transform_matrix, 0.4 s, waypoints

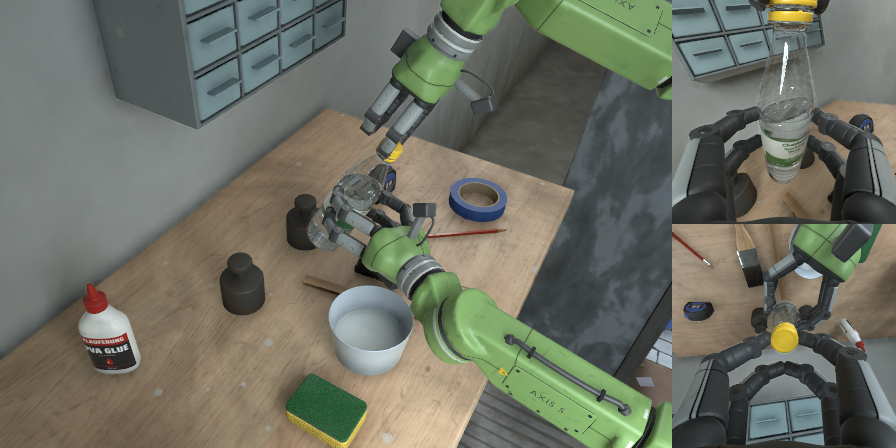R 614 326 1183, 29 31 -90, -54 83 12, 24, tips 19 -19 145, 18 21 146, -18 5 141, -18 -5 141. L 625 357 1070, 100 4 4, 5 -95 -31, 51, tips 18 35 147, 18 -32 146, -18 -31 146, -18 34 146. Camera 79 696 1581, 66 -37 -65, -47 -88 3
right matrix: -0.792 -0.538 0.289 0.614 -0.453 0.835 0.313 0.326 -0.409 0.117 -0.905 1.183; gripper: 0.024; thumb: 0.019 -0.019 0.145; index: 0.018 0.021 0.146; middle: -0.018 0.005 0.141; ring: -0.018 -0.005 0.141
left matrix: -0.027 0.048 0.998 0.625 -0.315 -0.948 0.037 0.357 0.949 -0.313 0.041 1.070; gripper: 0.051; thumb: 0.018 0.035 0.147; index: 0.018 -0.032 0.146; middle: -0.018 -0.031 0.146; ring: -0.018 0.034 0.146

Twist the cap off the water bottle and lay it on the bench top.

right matrix: -0.140 -0.947 0.289 0.602 -0.920 0.232 0.315 0.333 -0.365 -0.222 -0.904 1.183; gripper: 0.009; thumb: 0.019 0.013 0.128; index: 0.020 -0.025 0.117; middle: -0.018 -0.023 0.122; ring: -0.018 0.023 0.122
left matrix: -0.028 0.048 0.998 0.625 -0.317 -0.948 0.036 0.357 0.948 -0.315 0.041 1.071; gripper: 0.036; thumb: 0.018 0.020 0.143; index: 0.019 -0.016 0.143; middle: -0.018 -0.014 0.142; ring: -0.017 0.015 0.142
